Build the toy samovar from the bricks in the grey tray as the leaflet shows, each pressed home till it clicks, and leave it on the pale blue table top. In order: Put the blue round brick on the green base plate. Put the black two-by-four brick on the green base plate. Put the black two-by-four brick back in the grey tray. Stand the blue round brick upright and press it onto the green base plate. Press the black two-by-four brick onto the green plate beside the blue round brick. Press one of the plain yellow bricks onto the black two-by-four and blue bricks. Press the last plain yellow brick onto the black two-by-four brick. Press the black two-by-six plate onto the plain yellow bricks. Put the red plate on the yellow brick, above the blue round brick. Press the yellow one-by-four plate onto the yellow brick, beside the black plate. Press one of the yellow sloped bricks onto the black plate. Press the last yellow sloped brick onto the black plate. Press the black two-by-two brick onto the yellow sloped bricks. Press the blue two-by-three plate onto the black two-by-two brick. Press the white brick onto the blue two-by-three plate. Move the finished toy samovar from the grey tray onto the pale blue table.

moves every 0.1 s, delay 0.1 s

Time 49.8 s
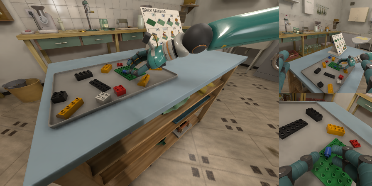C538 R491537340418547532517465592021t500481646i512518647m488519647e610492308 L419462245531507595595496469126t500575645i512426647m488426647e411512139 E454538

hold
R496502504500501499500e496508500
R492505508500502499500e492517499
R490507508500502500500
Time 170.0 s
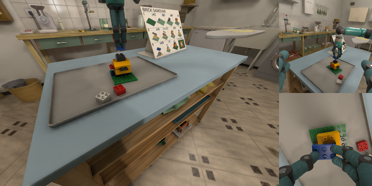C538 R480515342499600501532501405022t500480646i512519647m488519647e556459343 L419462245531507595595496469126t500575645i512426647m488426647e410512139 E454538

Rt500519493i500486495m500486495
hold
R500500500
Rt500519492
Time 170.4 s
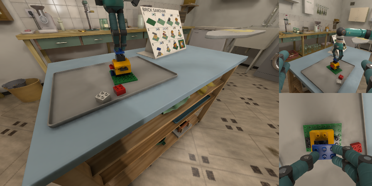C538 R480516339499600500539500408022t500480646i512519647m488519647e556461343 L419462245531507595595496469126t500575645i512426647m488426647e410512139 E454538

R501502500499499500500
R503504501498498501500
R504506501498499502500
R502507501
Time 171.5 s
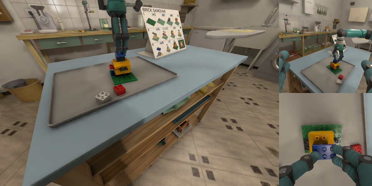C538 R481519339498600498540499409022t500480646i512519647m488519647e558461343 L419462245531507595595496469126t500575645i512426647m488426647e410512139 E454538

R500513500
R500516500
R501516500
hold
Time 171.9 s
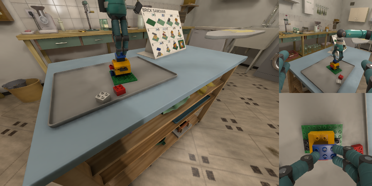C538 R480520339497600498540500409022t500481646i512520647m488520647e558462343 L419462245531507595595496469126t500575645i512426647m488426647e410512139 E454538

R501514500
R500510500
R500506500
R500503500
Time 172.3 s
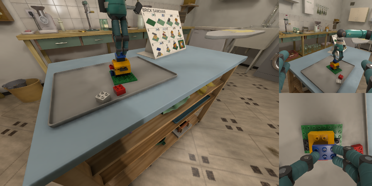C538 R480520339497600498540500409022t500481646i512520647m488520647e558462343 L419462245531507595595496469126t500575645i512426647m488426647e410512139 E454538

R500501500
hold
hold
Rt500522491i500482494m500482494
Rt500521491i500483494m500483494
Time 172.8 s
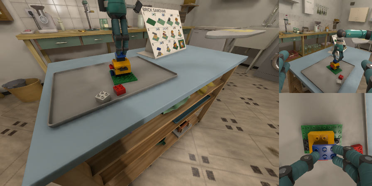C538 R481520339497600498540499409022t500481646i512520647m488520647e558462343 L419462245531507595595496469126t500575645i512426647m488426647e410512139 E454538

Rt500519492i500485495m500485495
R500500499t500509496i500493497m500493497
Rt500498499i500502499m500502499
Rt500493500i500505500m500505500
Rt500493500i500506500m500506500
hold
Rt500498500i500502500m500502500
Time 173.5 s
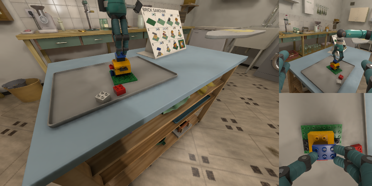C538 R481520339498600498540499409030t500476645i512523646m488523646e558462343 L419462245531507595595496469126t500575645i512426647m488426647e410512139 E454538

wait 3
R501499500
R501498500
R499494497500498500500
R497490490500495500500
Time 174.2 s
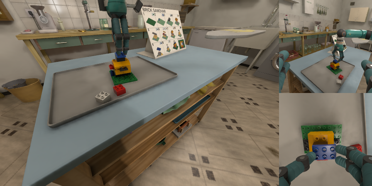C538 R481519339498600498540499409034t500474645i512525647m488525646e558462343 L419462245531507595595496469126t500575645i512426647m488426647e410512139 E454538

R494494477500488499500
R489505462501481499500
R486514452501476499500
R486517448501474499500
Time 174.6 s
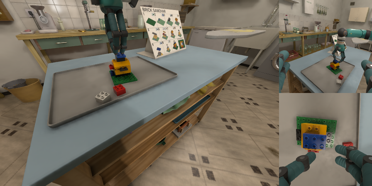C538 R478518329498600498555499417034t500474645i512525647m488525646e554462343 L419462245531507595595496469126t500575645i512426647m488426647e410512139 E454538

R486517448500474499500
R486517449500474499500e464514497
R489518459500479500500
R494520475500488500500
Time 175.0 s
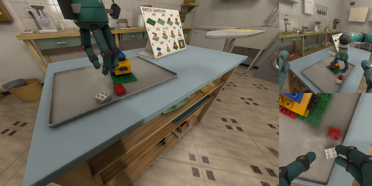C538 R472525307500600499583500444034t500474645i512525647m488525646e539469343 L419462246531507595595496469126t500575645i512426647m488426647e410512139 E454538

R498517488500494500500
R499509496
hold
R500500500
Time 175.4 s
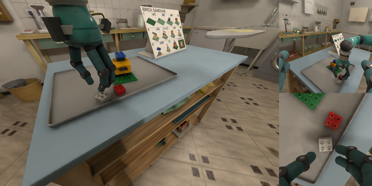C538 R470531300500600500589500455034t500474645i512525647m488525646e534473341 L419462245531507595595496469126t500575645i512426647m488426647e410512139 E454538

hold
R501502501t500505500i500495500m500495500
R502506502
R503510502500499501500i500495500
R503511501t500504500i500495500m500495500
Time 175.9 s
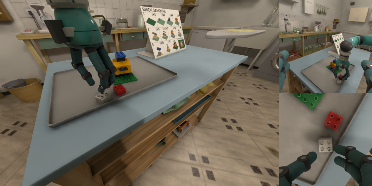C538 R471532300500600500589500455028t500477645i512523647m488522646e534474341 L419462245531507595595496469126t500575645i512426647m488426647e410512139 E454538

R502512501t500505499i500496499m500496499
R501513501t500502500i500498500m500498500
R500510500t500506498i500495499m500496499
R500505500t500499500i500501500m500501500
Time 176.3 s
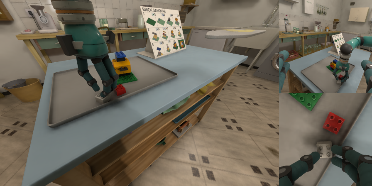C538 R471537300499600500590501455019t500482645i512518646m488518646e536477341 L419462245531507595595496469126t500575645i512426647m488426647e410512139 E454538

Rt500504499i500497499m500497499
R500500500t500497502i500501501m500501501
Rt500498501i500501501
Rt500502501i500497501m500497501
Rt500505500i500495500
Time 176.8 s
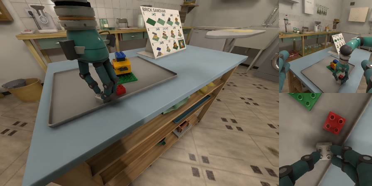C538 R471539300499600500589501455018t500482645i512517647m488518647e536477341 L419462245531507595595496469126t500575645i512426647m488426647e410512139 E454538

Rm500495500
Rt500505500i500495500m500495500
Rt500505500i500495500m500495500
Rt500500501i500495500m500495500
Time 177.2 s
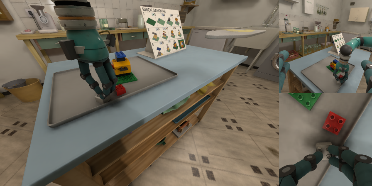C538 R471539300499600500589501455008t500487646i512512647m488513647e536477341 L419462245531507595595496469126t500575645i512426647m488426647e410512139 E454538

Rt500500499i500494500m500494500
Rt500500499i500493499m500493499
Rt500504499i500498499m500498499
Rt500513495i500493496m500493496
Rt500521491i500487493m500487493
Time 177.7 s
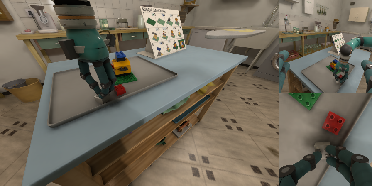C538 R471538300499600500590501455007t500485646i512509647m488509647e536477341 L419462245531507595595496469126t500575645i512426647m488426647e410512139 E454538

Rt500526487i500482491m500482491
R500495500
R500485500499500500500
R500470503499498500500 L500500500
R501457509500495500500
